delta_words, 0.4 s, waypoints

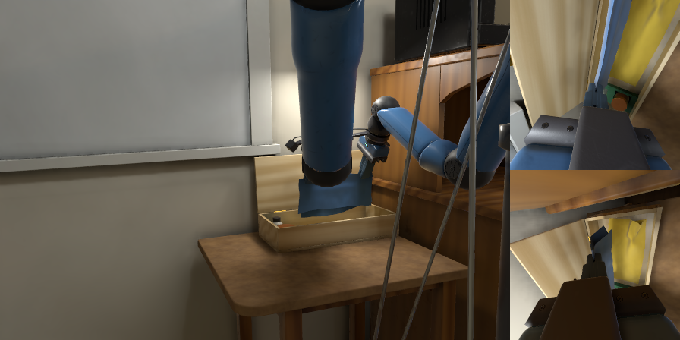R 333 204 1249, -14 88 46, 26 48 -84, 2. L 155 204 1194, -14 88 46, 25 48 -84, 2. Base. Camera 1107, 0 14 99, 100 3 0

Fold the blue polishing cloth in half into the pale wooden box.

R left 17 down 36 away 51 tipaway 1 L left 17 down 36 away 51 tipaway 1 close 1 B500500500
